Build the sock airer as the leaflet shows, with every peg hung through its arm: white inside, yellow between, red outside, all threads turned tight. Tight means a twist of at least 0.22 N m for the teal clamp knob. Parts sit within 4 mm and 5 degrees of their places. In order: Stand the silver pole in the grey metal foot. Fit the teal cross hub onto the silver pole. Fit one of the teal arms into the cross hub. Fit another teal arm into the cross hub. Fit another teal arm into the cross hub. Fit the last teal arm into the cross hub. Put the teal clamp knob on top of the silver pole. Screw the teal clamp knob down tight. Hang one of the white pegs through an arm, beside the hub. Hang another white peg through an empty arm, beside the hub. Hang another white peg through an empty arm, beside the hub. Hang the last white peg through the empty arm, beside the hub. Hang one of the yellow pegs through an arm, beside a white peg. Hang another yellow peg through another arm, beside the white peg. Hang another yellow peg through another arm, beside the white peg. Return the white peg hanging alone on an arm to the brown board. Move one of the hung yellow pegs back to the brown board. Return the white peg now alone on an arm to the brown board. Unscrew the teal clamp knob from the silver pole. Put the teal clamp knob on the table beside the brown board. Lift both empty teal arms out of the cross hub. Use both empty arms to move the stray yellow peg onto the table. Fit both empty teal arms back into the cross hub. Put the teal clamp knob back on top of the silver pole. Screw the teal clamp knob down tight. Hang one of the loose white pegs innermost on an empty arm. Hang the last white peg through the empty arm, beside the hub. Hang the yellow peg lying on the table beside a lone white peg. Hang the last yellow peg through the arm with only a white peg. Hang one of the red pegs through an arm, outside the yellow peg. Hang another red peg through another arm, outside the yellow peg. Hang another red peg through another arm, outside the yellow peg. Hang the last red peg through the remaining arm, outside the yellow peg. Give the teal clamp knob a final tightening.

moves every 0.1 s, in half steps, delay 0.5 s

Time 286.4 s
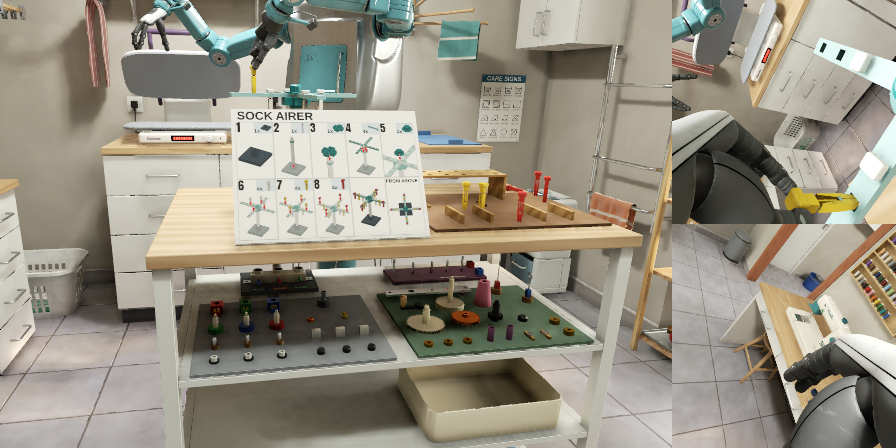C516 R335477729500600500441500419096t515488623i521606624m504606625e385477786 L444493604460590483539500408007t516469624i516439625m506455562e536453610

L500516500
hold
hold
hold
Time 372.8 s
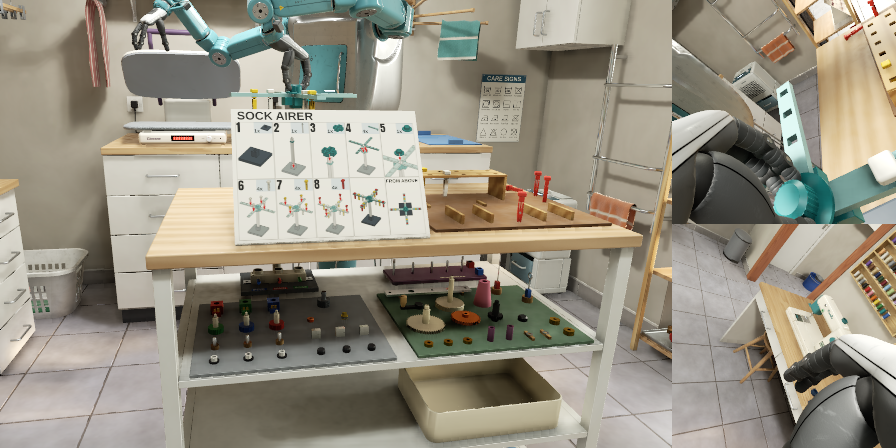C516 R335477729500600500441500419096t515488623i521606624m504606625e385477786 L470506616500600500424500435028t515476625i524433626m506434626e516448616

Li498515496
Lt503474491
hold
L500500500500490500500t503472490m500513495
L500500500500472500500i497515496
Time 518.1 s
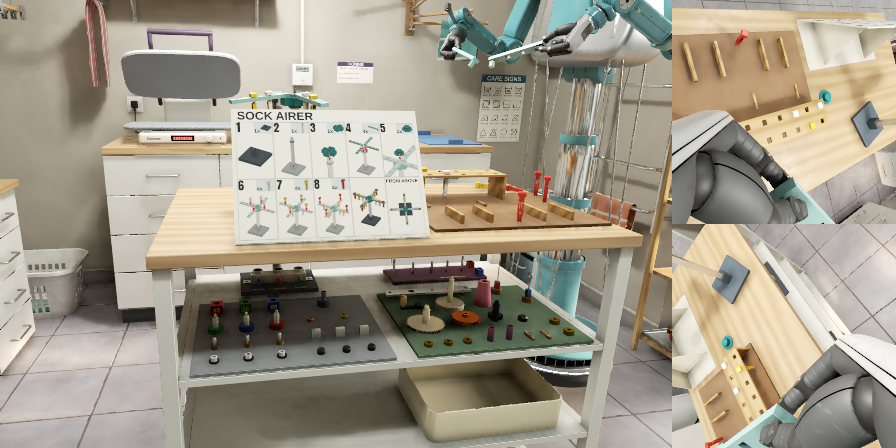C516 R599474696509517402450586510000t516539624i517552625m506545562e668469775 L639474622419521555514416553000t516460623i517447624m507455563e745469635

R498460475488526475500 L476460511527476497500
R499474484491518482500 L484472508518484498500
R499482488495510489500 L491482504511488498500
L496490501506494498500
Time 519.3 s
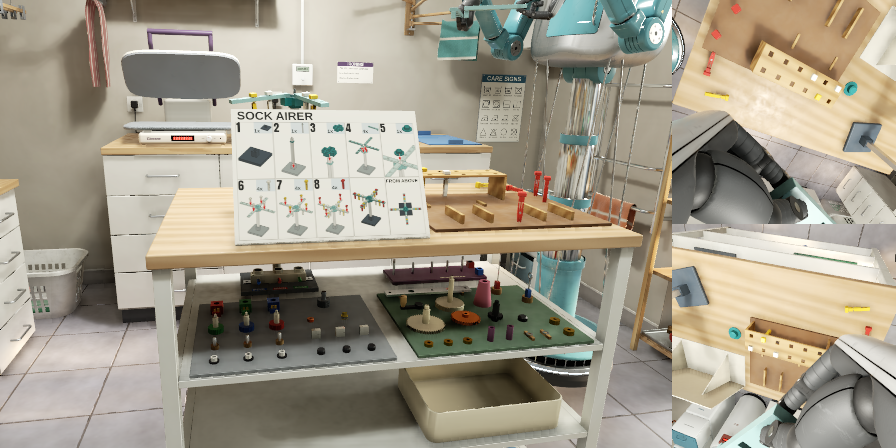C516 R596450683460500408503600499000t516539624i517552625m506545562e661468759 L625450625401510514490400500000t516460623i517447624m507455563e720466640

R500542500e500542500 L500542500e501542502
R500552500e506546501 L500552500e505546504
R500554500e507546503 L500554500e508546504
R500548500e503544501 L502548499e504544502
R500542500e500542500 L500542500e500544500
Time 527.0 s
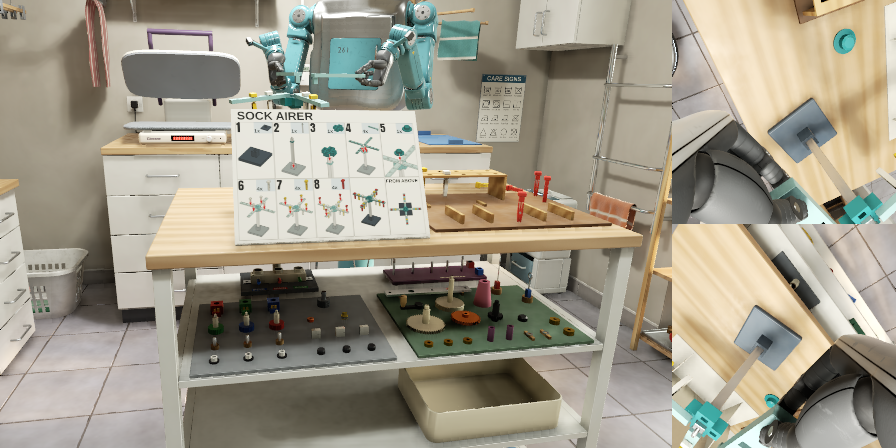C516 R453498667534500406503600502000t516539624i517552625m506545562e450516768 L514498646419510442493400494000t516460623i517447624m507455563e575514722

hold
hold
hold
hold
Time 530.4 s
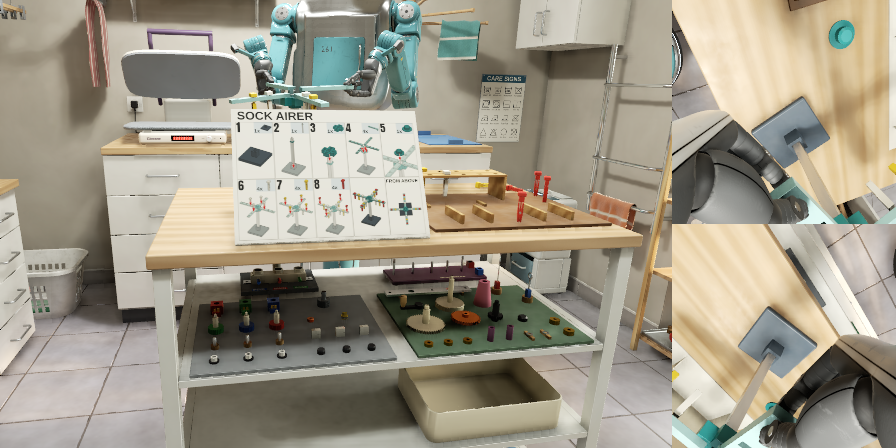C516 R449506650541506409505600508000t516539624i517552625m506545562e438514753 L507506633421513440492401488000t517460623i517447624m507455563e561513717

R501516509490500499500 L502516511491500504500
R501516509488498501500t505532483i504478490 L503514512491498504500
R500514507488500501500 L502510511492498506500
R498508504 L502506506
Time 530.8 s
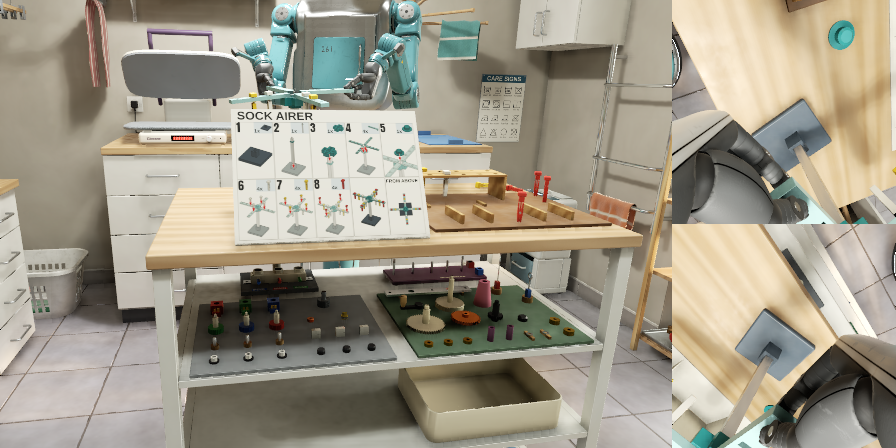C516 R450509651540506409505599509000t516539624i517552625m506545562e438514755 L507509633420514441491401489000t517460623i517447624m507455563e562514717

L501502502498500501500
R500500500
hold
hold
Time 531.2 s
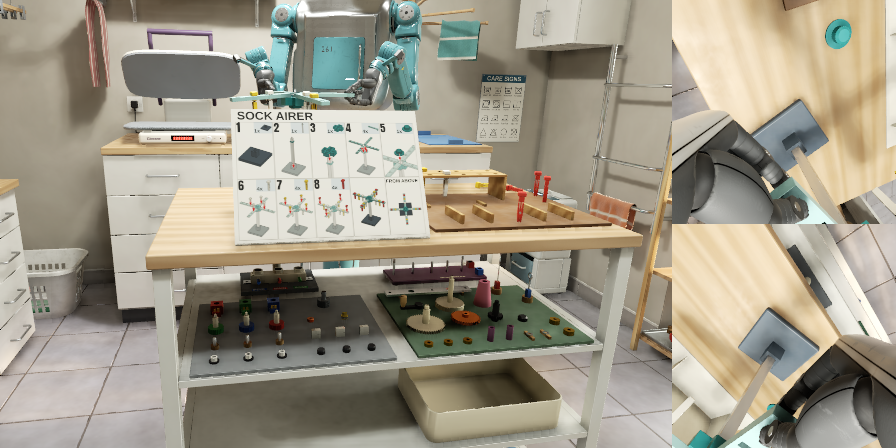C516 R450512652541499409505600502000t516539624i517552625m506545562e440516760 L508512635420508440494400495000t517460623i517447624m507455563e563516722

hold
Rt504525489i503483493 Lt503482492i503520490
Rt501509497i501494498 Lt501494498i501507497
Rt500499500i501500500 Lt500501500i499500500
Rt500499500i500501500 Lt500501500i499499500
Rt500498500i500501500 Lt500502500i500498500
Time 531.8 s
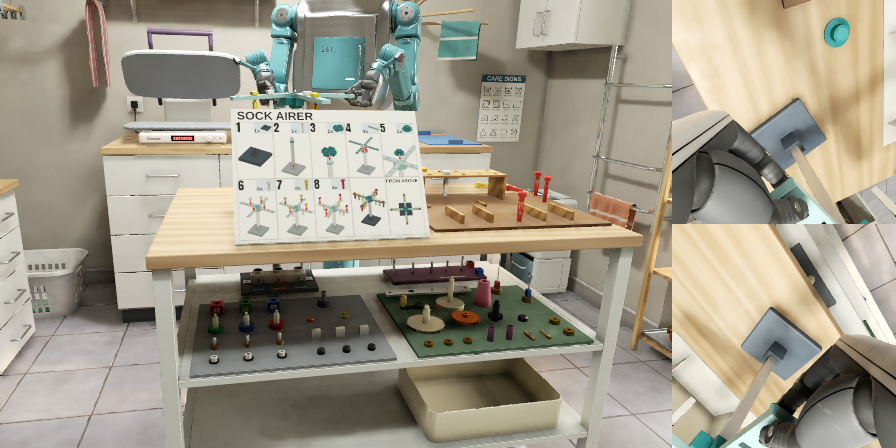C516 R450513653541498409505600500000t516539624i517552625m506545562e440517762 L508513636420506440495400496000t517460623i517447624m507455563e564517725

Ri500502500 Lt500502500i500498500
Rt500495500i499506500m500500502 Lt500506500i499494500m500500502
Rt500489499i499514499 Lt500514500i499486500m500502504
Rt500484500i499520499m500499507 Lt499517501i499482501m500501507
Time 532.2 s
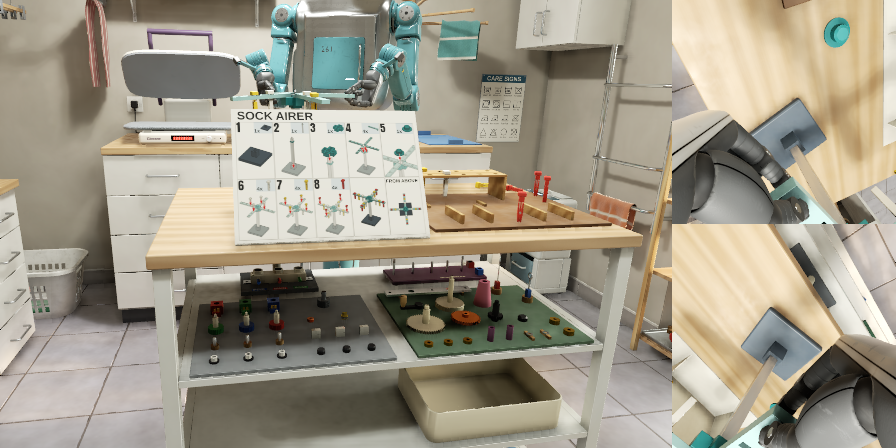C516 R450513653540498409505600500000t516538624i517553625m506545562e440517762 L508513636420506440495400496000t517461623i517446625m507455563e564517725

Rt500484500i499518500m500497506 Lt499516501i499484501m500500505
Rm500499507 Lm499500506
Rm500500506 Lm499500505
hold
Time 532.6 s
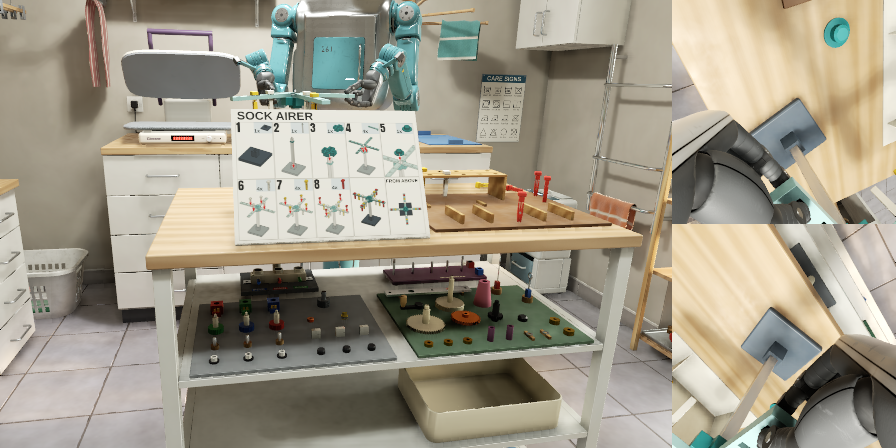C516 R450513653540498409505600500000t515535624i517556625m506545563e440517762 L508513635420506440495400496000t516464623i517443625m507455563e564517725

hold
hold
hold
hold
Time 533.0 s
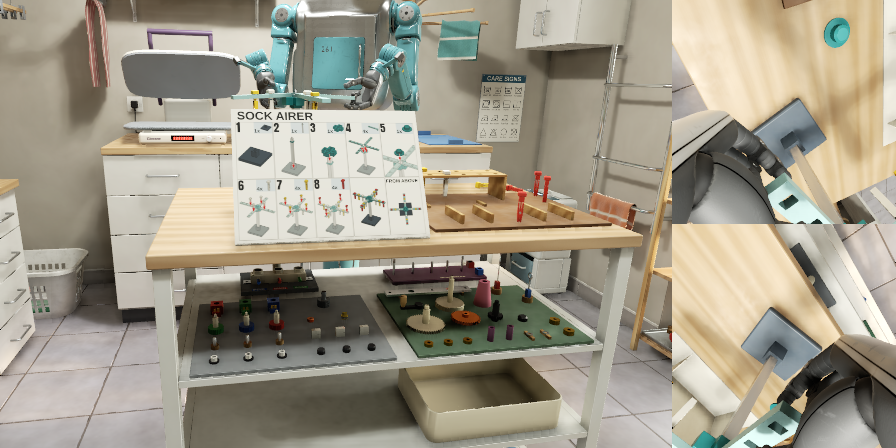C516 R450513653540498409505600500026t515518624i515576625m506543570e440517762 L508513636420506440495400496027t515482624i515424626m507456570e564517725

hold
R491502516t500503500i500498500 L514502507t500499500i500501500
R481502532500498500500t500507500i500494500m500500498e481506529 L531504518
R469502554501498502500t500502500i500499500m499500500e472508548 L553504529499502498500
R461500567499494506500t500499500m500500501e465506559 L567504535497504495500
R448496566497480521500e437494554 L574510528489520483500
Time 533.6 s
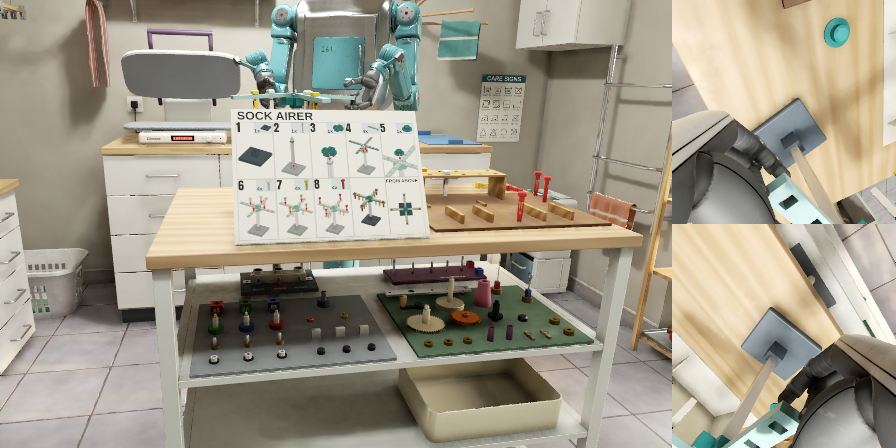C516 R450513653540498409505600500030t515516624i515577625m506544574e440517762 L508513636420506440495400496029t515484624i515423626m506457574e564517725

R440488557497466538500 L570516515481536472500
R436482545496456548500 L563520504477544462500
R436480538496454551500 L556522501475548459500
R438478537495452554500 L552520502475550459500
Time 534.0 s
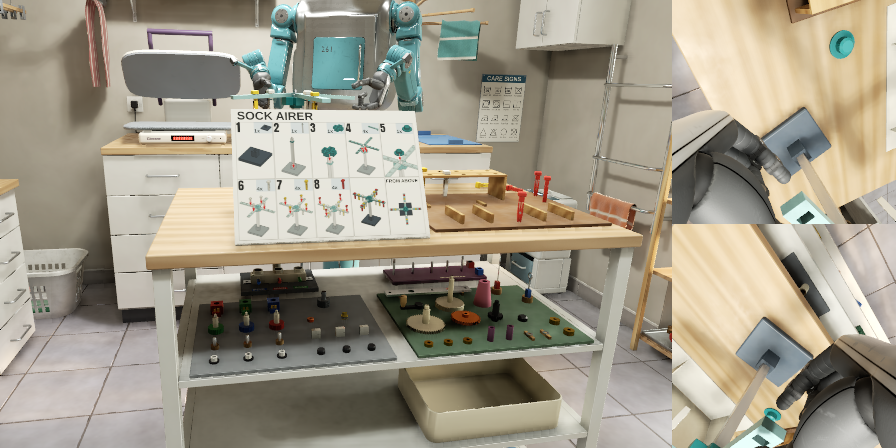C516 R445513661541499409504600500024t515520624i515574625m506544573e437518768 L516513640420507440494400497028t515483624i515423626m506457574e568518728

R441478537495452554500 L552518502475548459500
R442478536496452551500 L552518502475548459500
R441478535496454551500 L550518500475548459500
R442480536494454552500 L549518501474550457500
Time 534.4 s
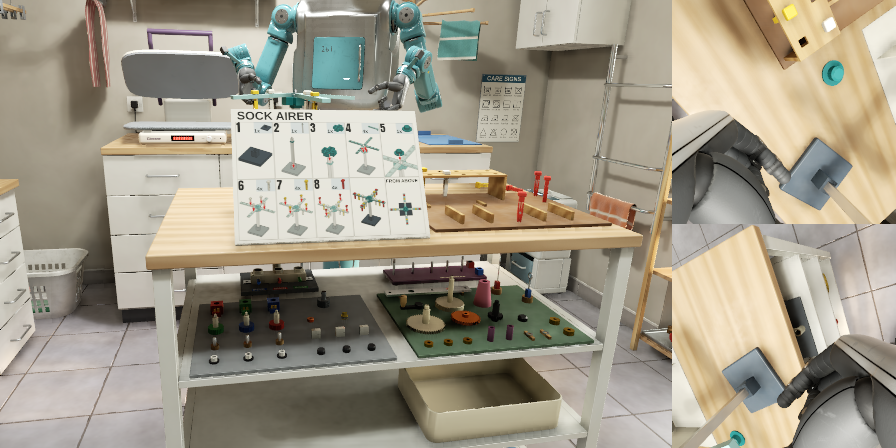C516 R434511673561511422477597495027t515518624i515576625m506544575e421515776 L529517644410519461474405515028t515483624i515423626m506457574e584515730

R445478537494454552500 L547518502472550458500
R445478537495452554500 L548518504473548460500
R446478538497452553500 L548520504475548459500
R448480537497454553500 L545520503475548459500
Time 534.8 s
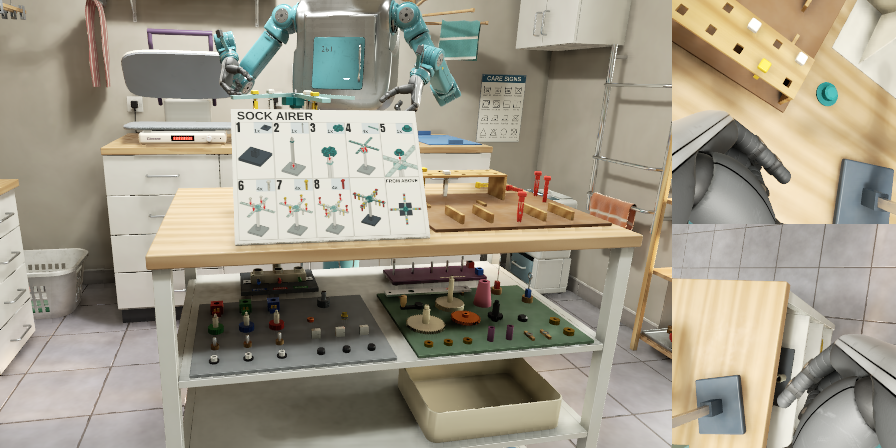C516 R422508682576536445446581479027t515518624i515576625m506544575e403504779 L540522645410541488458421544028t515483624i515423626m506457574e599508726

R451480538496454551500 L545520506475548459500e542460501
R449480539494454552500 L546520508474548457500
R449480539495452554500 L545520506474548457500
R452480539497454553500 L543520507475548459500
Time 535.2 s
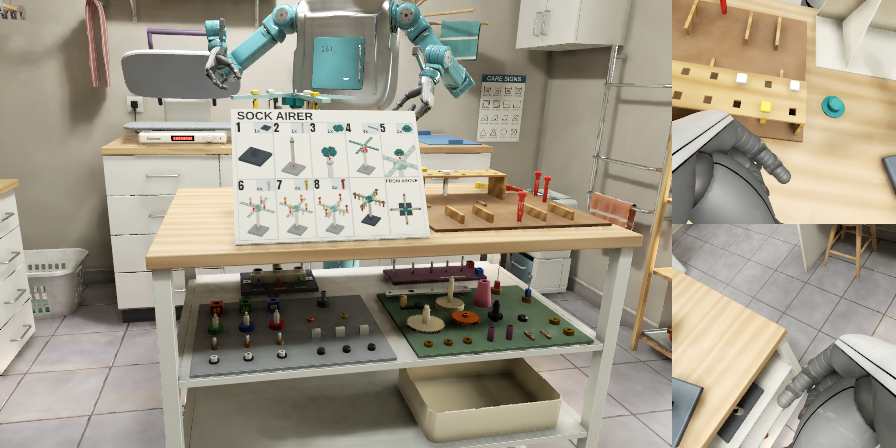C516 R410504691571563469431556454027t515518624i515576625m506544575e391493783 L551527646425566507458445572028t515483624i515423626m506457574e609501724

R452482539496454551500 L542520508476548461500
R455484537496456548500 L539520508476544463500
R460486534497462543500 L534518508479540468500
R468488528497470536500 L529514507484532472500
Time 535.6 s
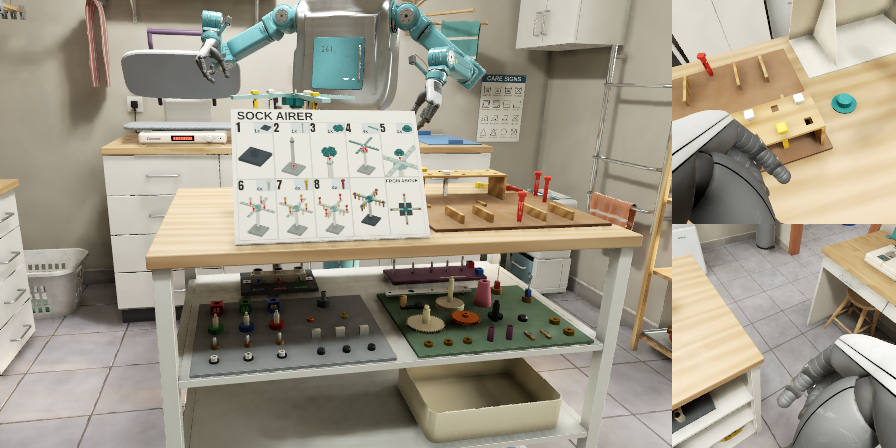C516 R398501699549586487434527430027t515518624i515576625m506544575e383482790 L562532648454587514475472593028t515483624i515423626m506457574e618492724

R474492522497476528500 L523512506487524477500
R481494515499482520500 L517510503490518485500
R488498511501488512500 L511506502494512492500
R496500505500494507500
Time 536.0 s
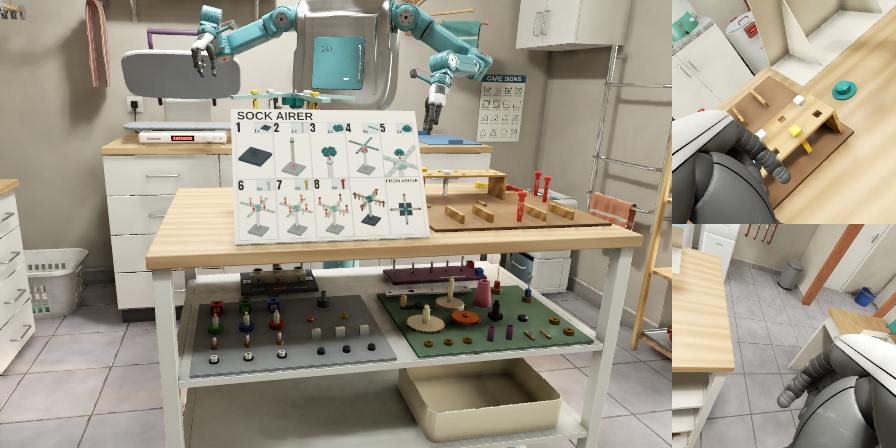C516 R387498708518598495455504411027t515518624i515576625m506544575e381473800 L572537649484598508502492600028t515483624i515423626m506457574e625485727

R498500501 L502500499499500498500
hold
hold
hold
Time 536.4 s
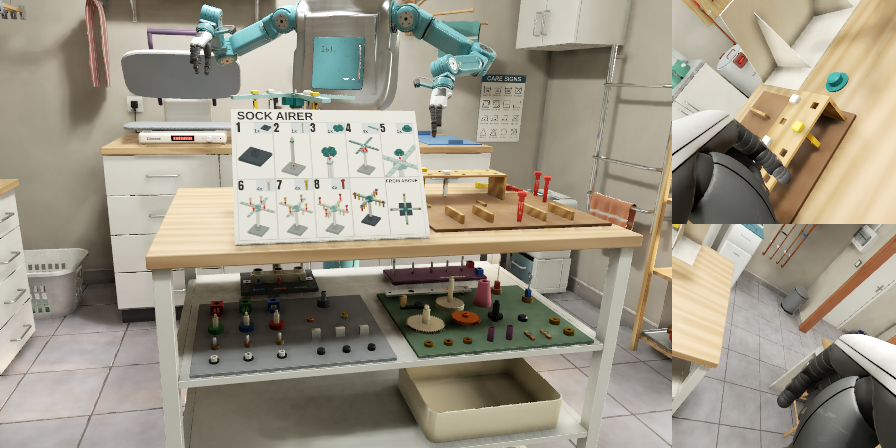C516 R381496712500600495470495405027t515518624i515576625m506544575e383475805 L577539650499600501519500598028t515483624i515423626m506457574e628481729

B503502496
B513505485
B527509471
B540512457
B549515446
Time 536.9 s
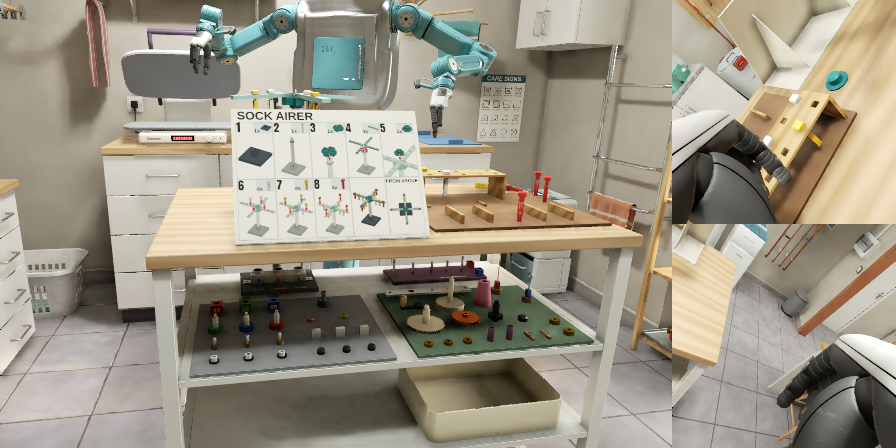C516 R381496712498600495472495404027t515518624i515576625m506544575e383475806 L577539650500600500520500598028t515483624i515423626m506457574e628480729

B555516440
B556517439
B553516442
B546514449
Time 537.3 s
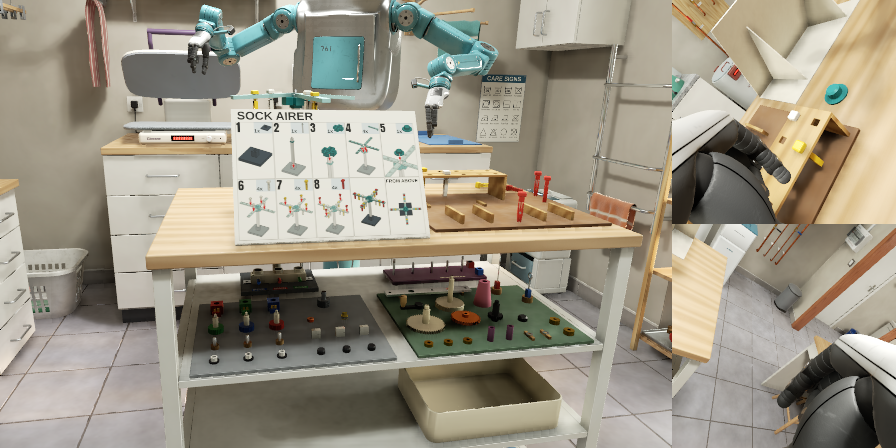C516 R378496713498600495466494406027t515518624i515576625m506544575e385475805 L570539638500600499526500597028t515483624i515423626m506457574e627480718

B535511460
B522507474
B509502489
hold
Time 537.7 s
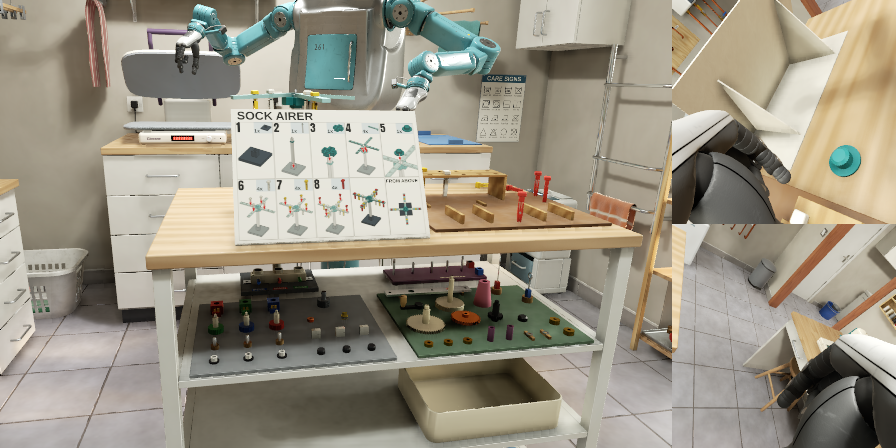C516 R368496712497600495450495414027t515518624i515576625m506544575e392475802 L544539604500600500543500590028t515483624i515423626m506457574e614480674

hold
hold
hold
hold
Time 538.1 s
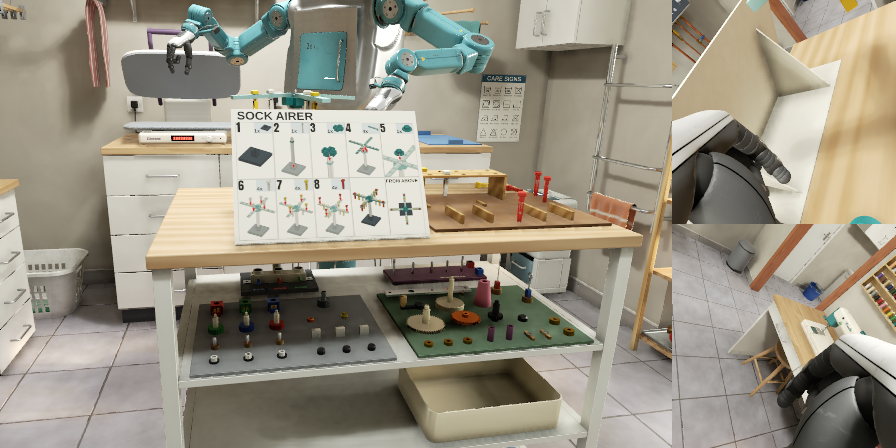C516 R362496712497600496441495420027t515518624i515576625m506544575e397475800 L525540586500600500552500585028t515483624i515423626m506457574e601480644

hold
hold
Lt500501500i500499500m500500501
Lt500507501i501491501m500499509
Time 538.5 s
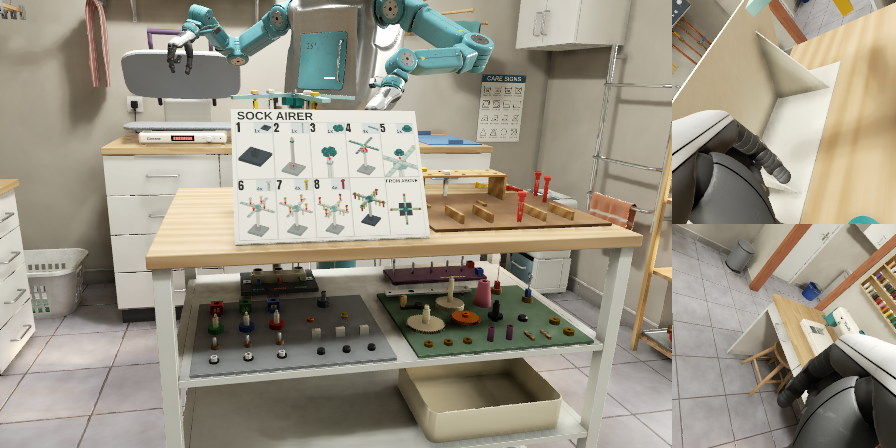C516 R362496713497600496441495420027t515518624i515576625m506544575e397475800 L525539587500600500552500585028t515483624i515423626m506457574e601480644

Lt500517501i502482501m499487534
Lt500522500i504478499m499456548
Lt500521498i506482498m499442540
Lt500515497i506488498m501456519
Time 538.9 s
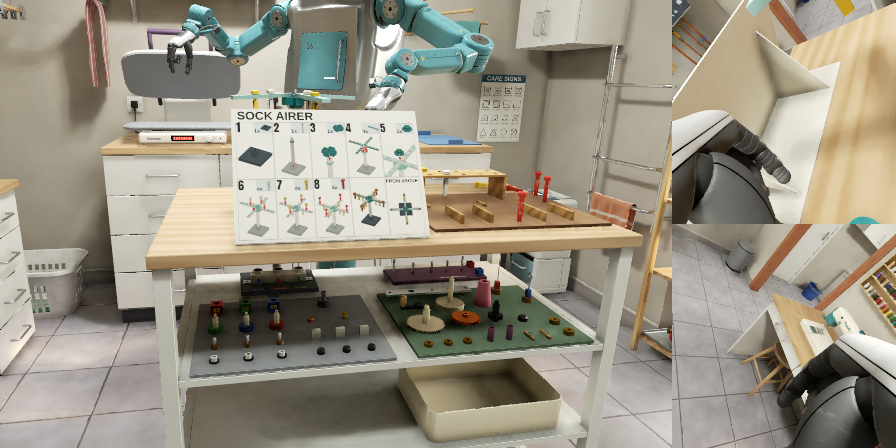C516 R362496713497600496441495420027t515518624i515576625m506544575e397475800 L525539587500600500552500585028t515483624i515423626m506457574e601480644

Lt500508498i505493499m502476502
Lm502488499
Lm501492499
hold
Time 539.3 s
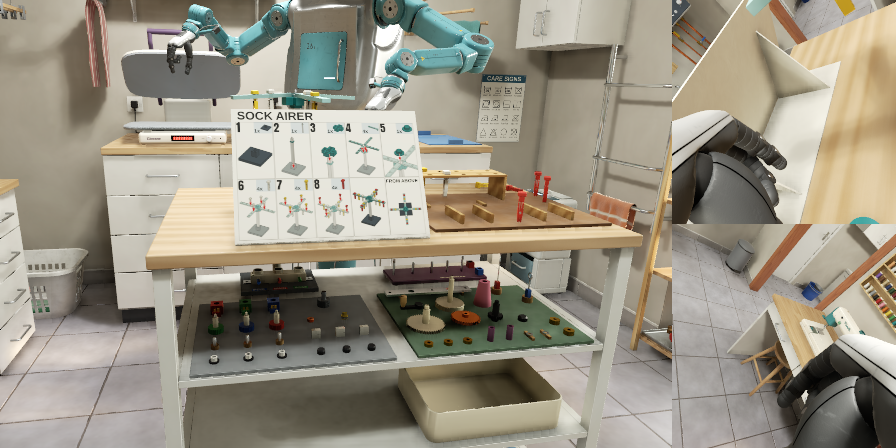C516 R362496713497600496441495420027t515518624i515576625m506544575e397475800 L525539587500600500552500585068t515501625i518404626m505434617e601480644

L500508500t500495501i500509501m500508500
L502522499t500489501i500514501m500512500
L502544499t500487501i500514501m500512500
L501566497t500486500i500512500m500512500
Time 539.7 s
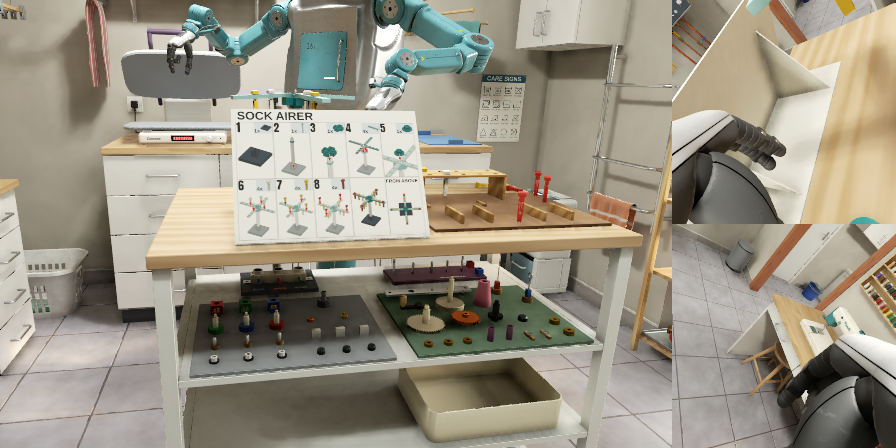C516 R362496713497600496441495420027t515518624i515576625m506544575e397475800 L525539587500600500552500585096t515512623i524395624m506396625e601480644

L502580496t500487500i500512500m500512500
L502586496t500487500i500511500m500512500
L503580498t500488500i500506500m500512500
L502566496t500495500i500505500m500505500
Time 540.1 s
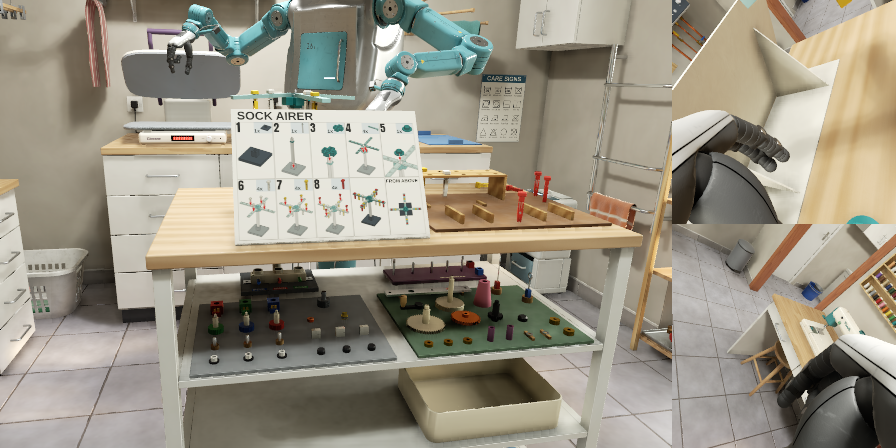C516 R362496713497600496441495420027t515518624i515576625m506544575e397475800 L525542587500600500552500585086t515505624i524406625m506403625e600481645

L502548499t500497500i500504500m500505500
L500532500t500501500i500501500m500501500
L502518499t500494499i500503499m500504499
Lt500499500i500501500m500501500
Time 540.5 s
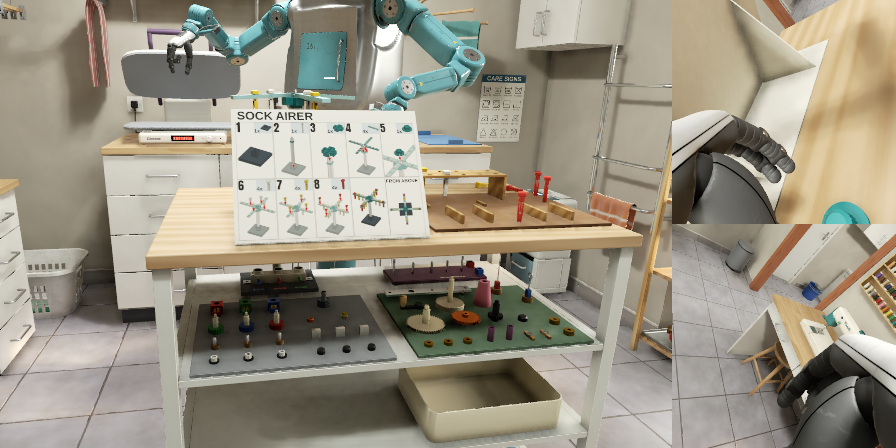C516 R362496713497600496441495420027t515518624i515576625m506544575e397475800 L526559586500600500552500585056t515489624i524419626m506417625e596490648

L500502500t500495500i500503500m500503500
Lt500500501i500499500m500499500
Lm500499500
L500502500i500499500
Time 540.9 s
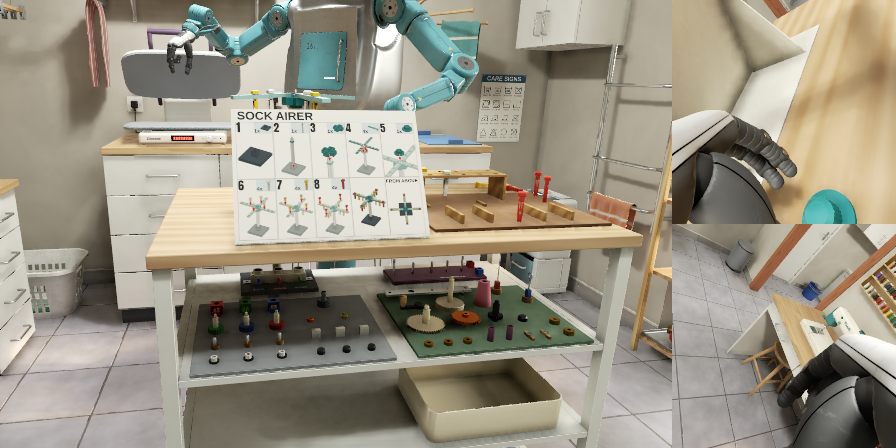C516 R362496713497600496441495420027t515518624i515576625m506544575e397475800 L526568586500600500552500585047t515485624i524423626m506423625e592495650

L502514499t500501500
L501528497500498500500
L499538498
L500540500
L500534500
L500524500
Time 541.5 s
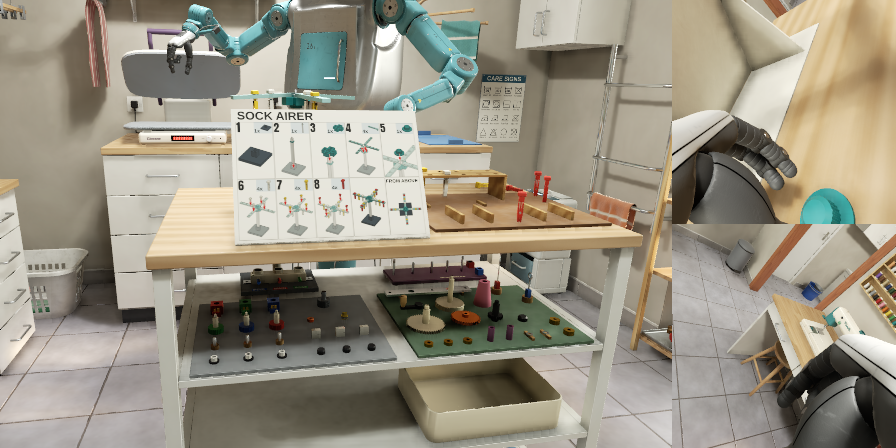C516 R362496713497600496441495420027t515518624i515576625m506544575e397475800 L526569586500600500552500585044t515482625i524424625m506424625e592496650

L500512500
hold
L500500500
Lt500496500i500503500m500502500
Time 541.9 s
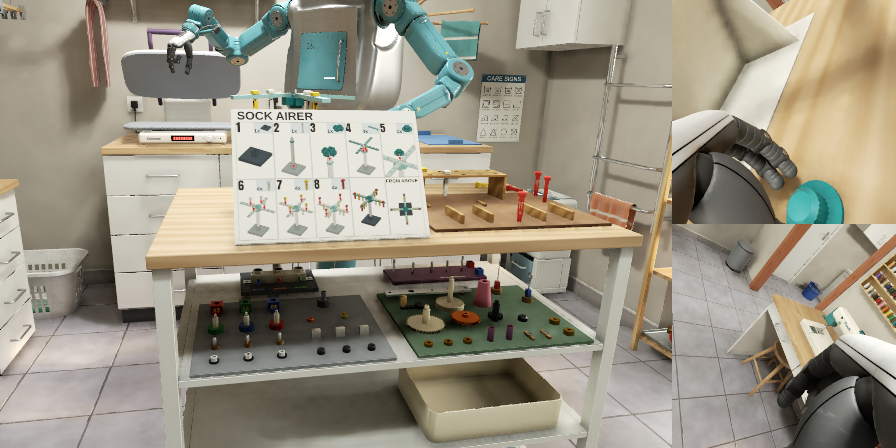C516 R362496713497600496441495420027t515518624i515576625m506544575e397475800 L526576585500600500551500586044t515483625i524424625m506424625e588499651

Lt500494500i500505500m500505500
hold
Lt500495500i500505500m500505500
Lt500495500i500505500m500505500
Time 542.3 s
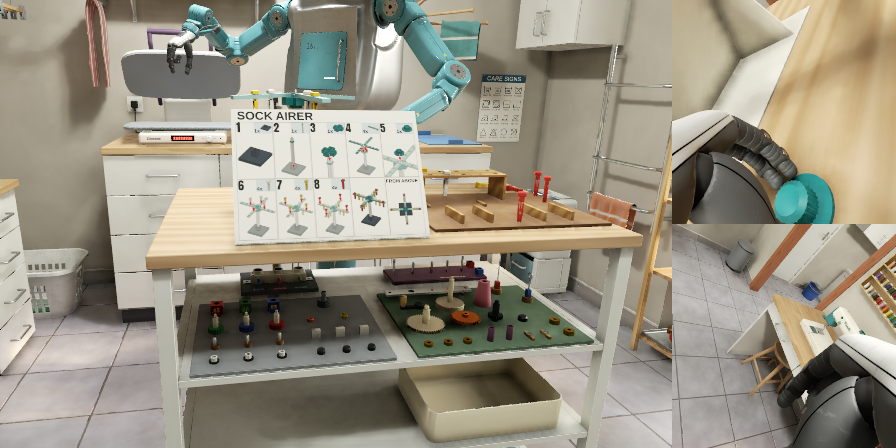C516 R362496713497600496441495420027t515518624i515576625m506544575e397475800 L526579586500600500551500586044t515483625i524424625m506424625e587500651

Lt500495500i500505500m500505500
Lt500495500i500505500m500505500
Lt500496499i500501500m500501500
Lt501489497i499504499m500503498
Lt501482495i499507498m500506497
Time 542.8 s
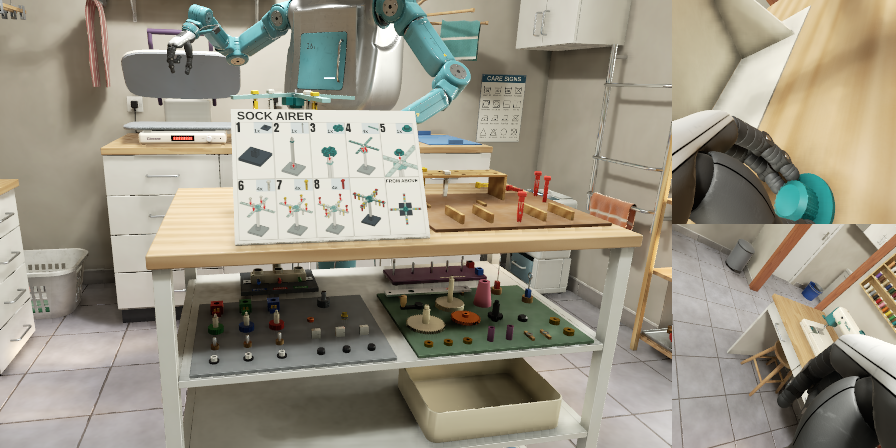C516 R362496713497600496441495420027t515518624i515576625m506544575e397475800 L526579586500600500551500586032t515477625i524430625m506429625e587500651

Lt501481495i499509498m500508497
Lt501482495i499510497m500509497
hold
hold
L500484500t502482495
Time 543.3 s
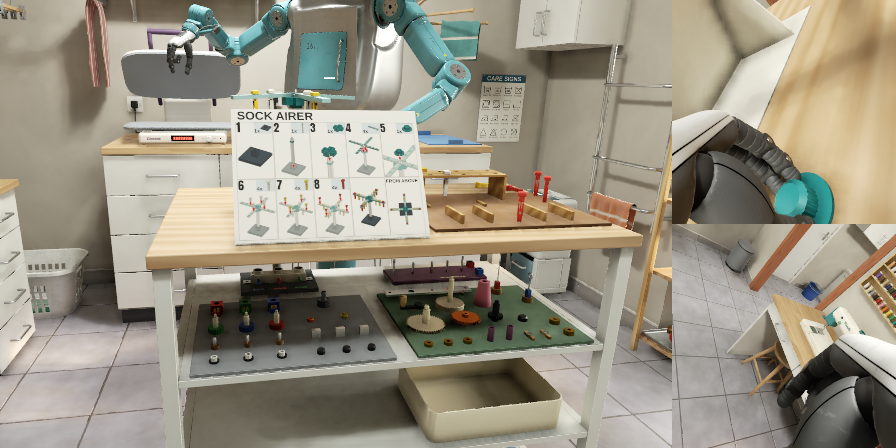C516 R362496713497600496441495420027t515518624i515576625m506544575e397475800 L526579586500600500551500586027t515474624i524432626m506432625e587500651

L500464500
L497438502500498500500
L492416506500494500500
L479398512500488500500
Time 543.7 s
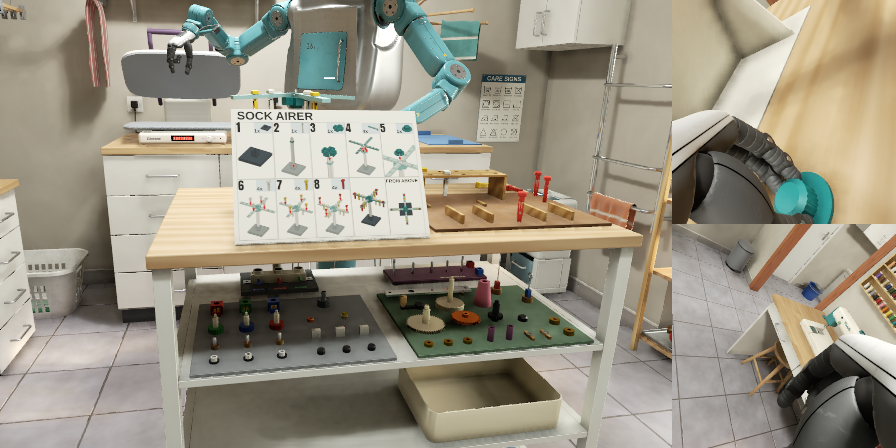C516 R362496713497600496441495420027t515518624i515576625m506544575e397475800 L526579586500600500551500586025t515473624i524433625m507432625e587500651

L471390517501484502500
L466384521501480502500e503486486
L465382519500480500500
L465382519500480500500
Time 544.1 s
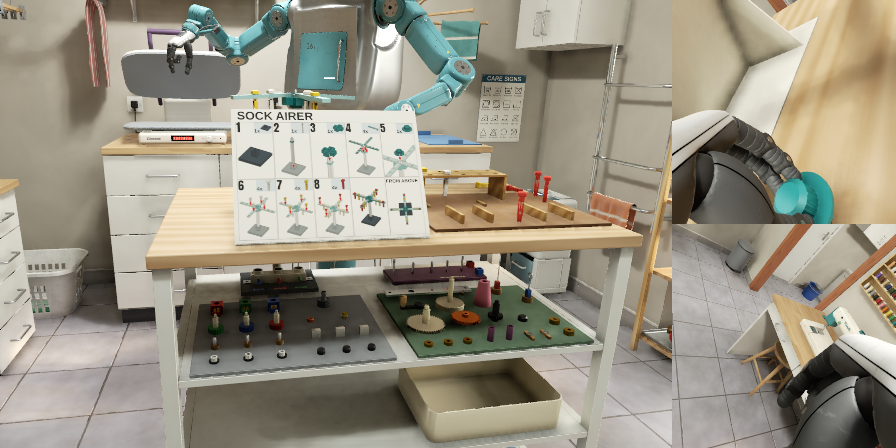C516 R362496713497600496441495420027t515518624i515576625m506544575e397475800 L526570586500600500550500586025t515473624i524433625m507432625e590498651

L463384520500480500500
L463384520500480500500
L461384521500478500500
L458386523502478499500
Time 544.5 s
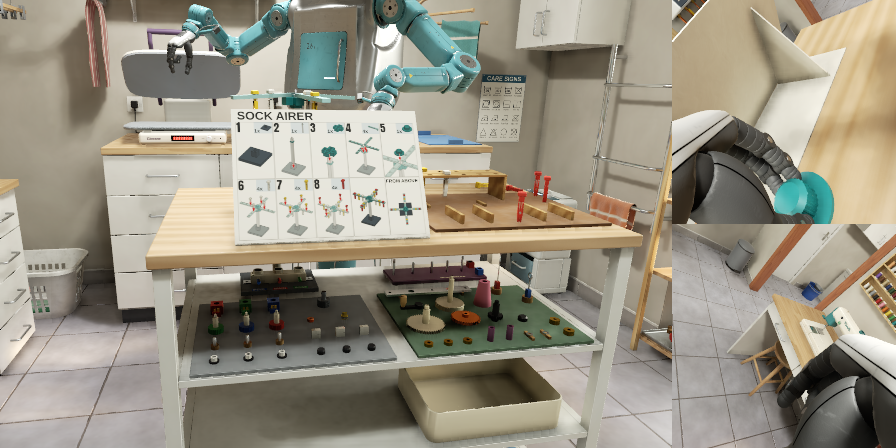C516 R362496713497600496441495420027t515518624i515576625m506544575e397475800 L520546590499600500539501592025t515473624i524433625m507432625e593494650

L453394527502478499500
L451416528501480502500e420472431
L453442524501484502500e464414414
L461458521500484500500e489372408
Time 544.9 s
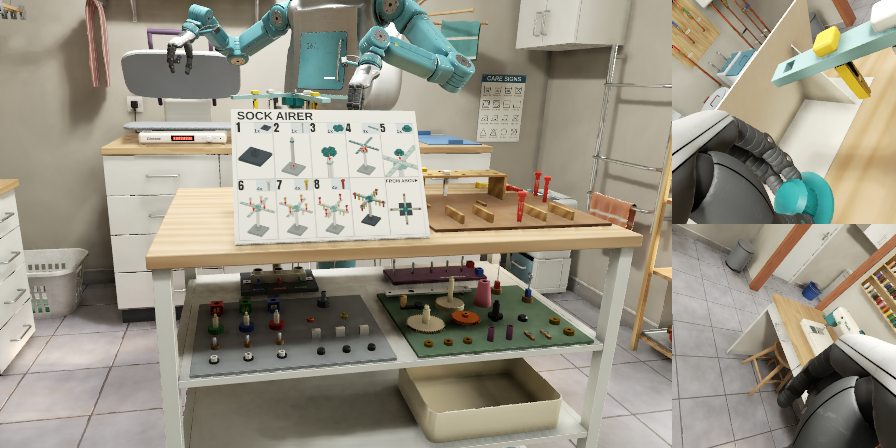C516 R362496713497600496441495420027t515518624i515576625m506544575e397475800 L512522594499600499525502597025t515473624i524433625m507432625e587494644

L466462521502484499500e483364420
L457472526503482501500e462374436
L448482530503480501500e436386451
L442488532501478502500e419400465
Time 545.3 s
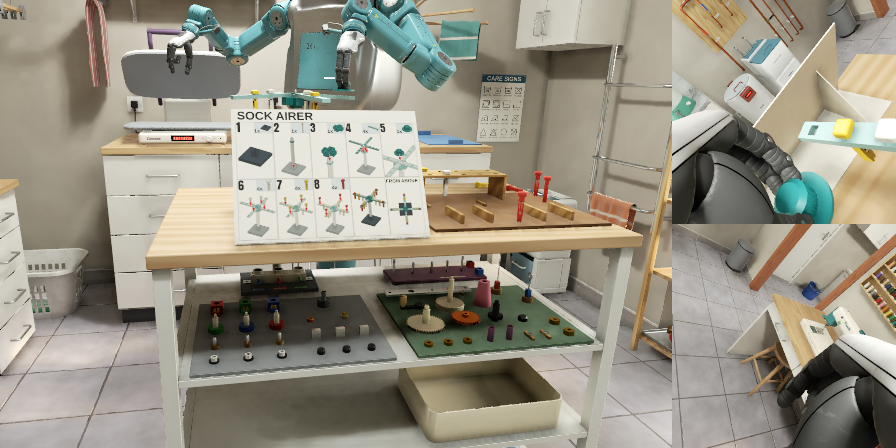C516 R362496713497600496441495420027t515518624i515576625m506544575e397475800 L503502599498600498510502599025t515473624i524433625m507432625e570493631

L437494535501476502500e405412477
L430504542500474500500e391432489
L428514543500474500500e387448501
L436520538498478501500e405472509
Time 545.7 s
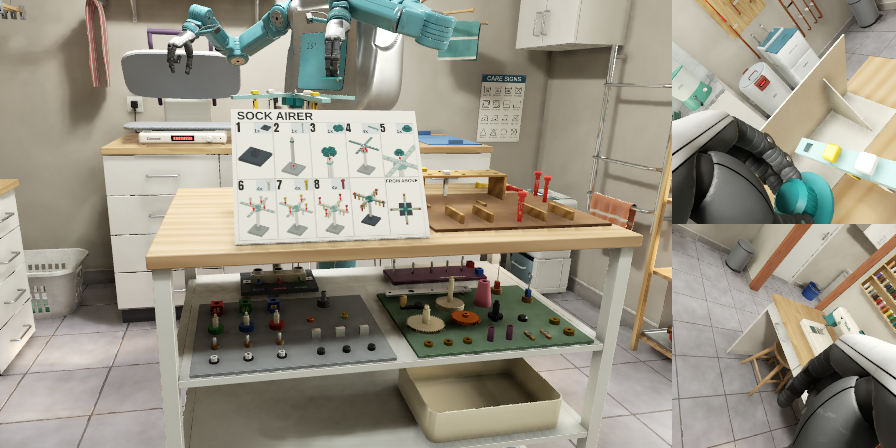C516 R362496713497600496441495420027t515518624i515576625m506544575e397475800 L494496604499600498498502600025t515473624i524433625m507432625e565467615

L453520527498482501500e430490511
L469516518500488500500e455496508
L483512511e471492507
L492504506501498502500t503482495
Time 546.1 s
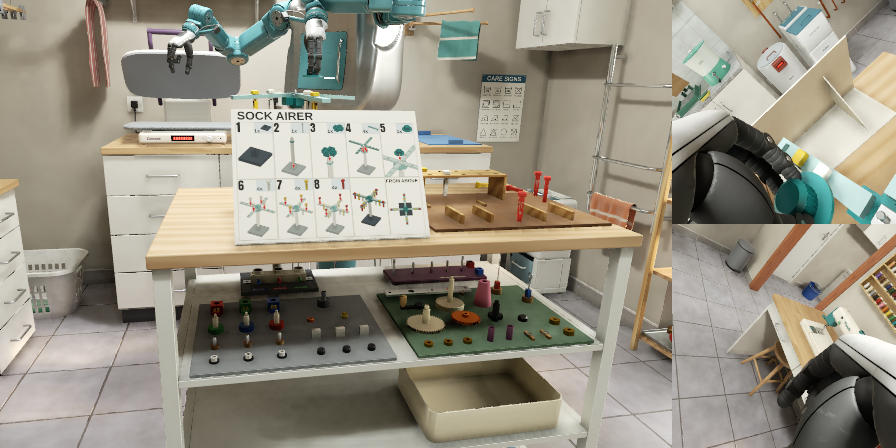C516 R362496713497600496441495420027t515518624i515576625m506544575e397475800 L481495612499600498480502598025t515473624i524433625m507432625e545449609

hold
L500500500
hold
hold
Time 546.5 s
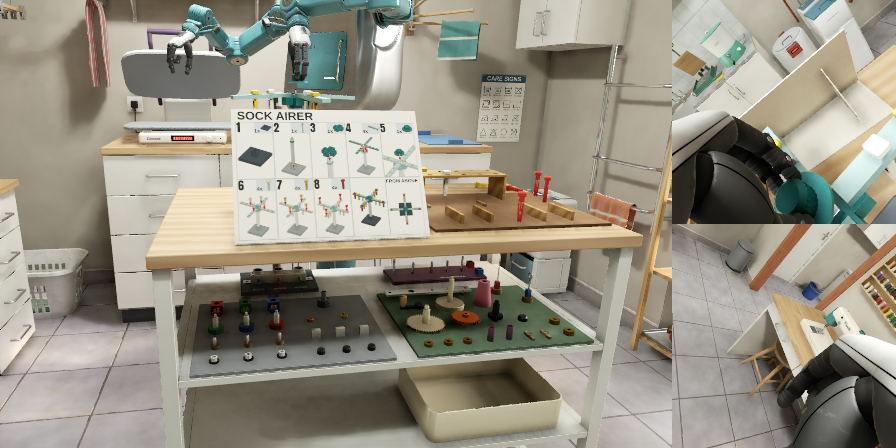C516 R362496713497600496441495420027t515518624i515576625m506544575e397475800 L472499618500600497469503595025t515473624i524433625m507432625e529445611

L498504494502498499500
L498510487505498497500e498494501
L498516487505498497500e500490500
L498516494e498490501
Re500500500 L500516500e494494502
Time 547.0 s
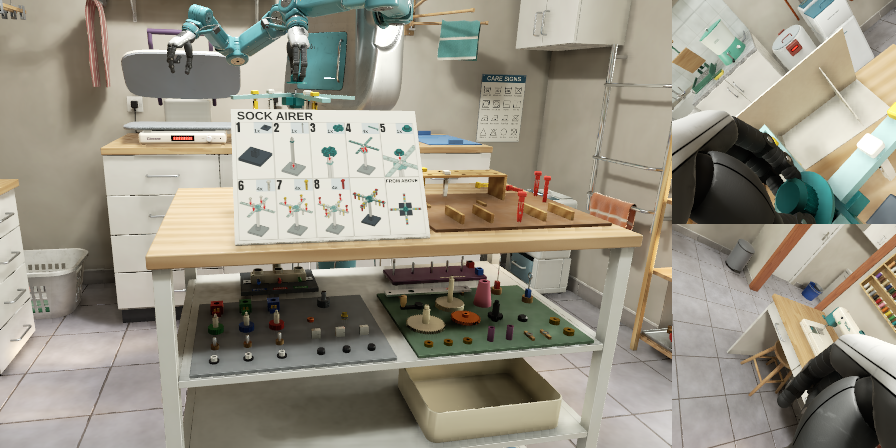C516 R362496713497600496441495420027t515518624i515576625m506544575e397475800 L471500618499600498468502595025t516473624i524433625m507433625e528445612

L500512500e492492503
L500508500e494496502
hold
hold
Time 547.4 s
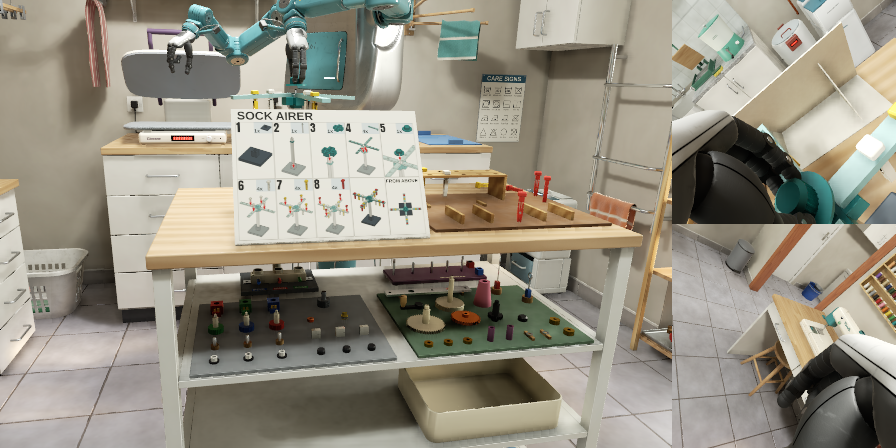C516 R362496713497600496441495420027t515518624i515576625m506544575e397475800 L471502616501600500467500594025t516473624i524433625m507433625e528444612

hold
hold
hold
L500506500
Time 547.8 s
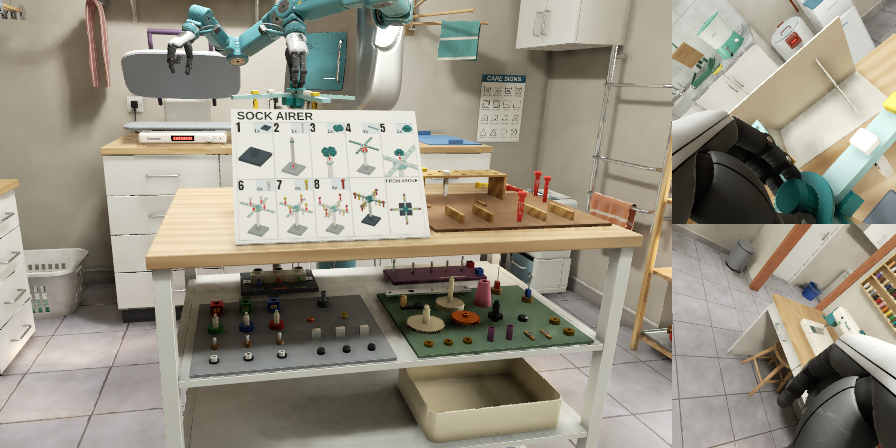C516 R362496713497600496441495420027t515518624i515576625m506544575e396476800 L471504616501600500467500594025t516473624i524433625m507433625e527442612

L500508500e496492501
hold
hold
L500502500
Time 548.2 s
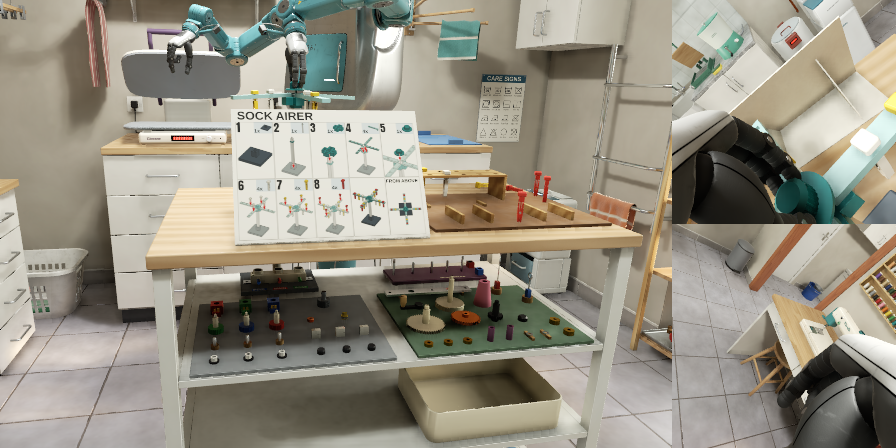C516 R362496713497600496441495420027t515518624i515576625m506544575e396476800 L471504616501600500467500594025t516473624i524433625m507433625e527442612

Lt500482494i498510497m499507498
hold
L501502497500508500500t500483495i498509498
L498502494500522500500t501485496i499509498m500506498e512474499
